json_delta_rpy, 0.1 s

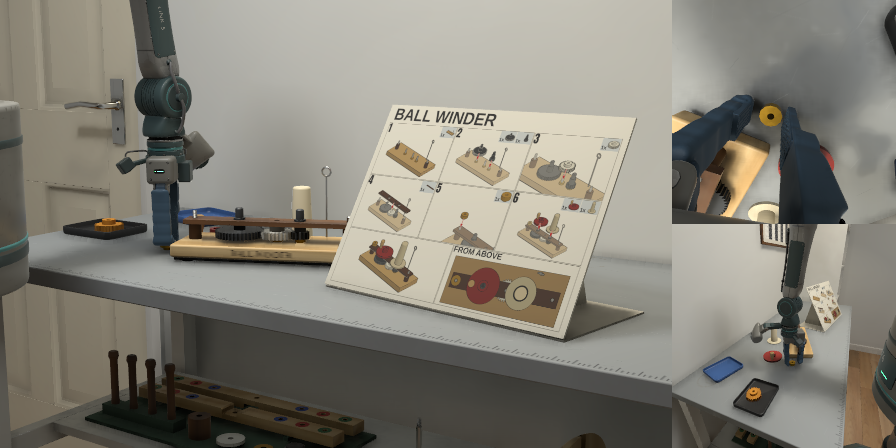R 489 -74 21, 1 0 -100, 87 49 0, 39. Base. Camera -915 -1293 367, 84 52 -18, 52 -85 -1

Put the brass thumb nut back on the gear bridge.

{"arm": {"position": {"x": -0.6, "y": -0.1, "z": -2.0}}}
